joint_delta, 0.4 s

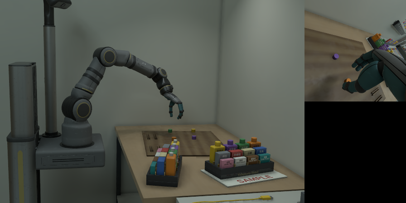R joints -32 26 -9 88 -37 65 97, 531 104 118, 1 0 -100, 54 -84 0, 40, tips 12 13 105, 17 65 105, 3 66 106. Torso joints 517. Base. Camera 70 -1605 470, 19 97 -16, 98 -19 2

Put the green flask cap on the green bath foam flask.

R428691521279543635618501t500500500i500500500m500500500 B500500500
